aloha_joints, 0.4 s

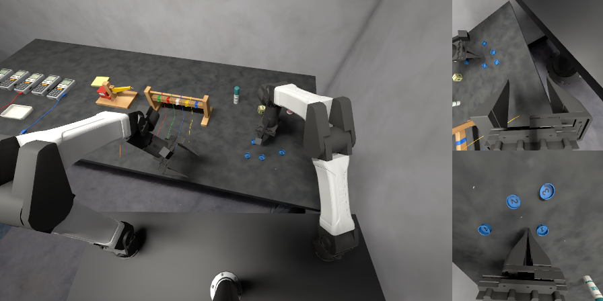R joints 17 48 69 64 91 47, 464 -147 36, 0 -1 -100, 50 87 -1, 0. L joints 9 3 121 55 49 67, 291 119 160, -9 -65 -76, -85 44 -28, 75. Camera 22 1 691, 52 1 -85, 1 -100 0
[0.160, 0.051, 2.114, 0.956, 0.857, 1.167, 1.00, 0.292, 0.839, 1.196, 1.111, 1.581, 0.816, 0.00]

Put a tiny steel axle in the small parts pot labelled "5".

[0.160, 0.051, 2.114, 0.956, 0.857, 1.167, 1.00, 0.294, 0.788, 1.221, 1.068, 1.650, 0.816, 0.00]
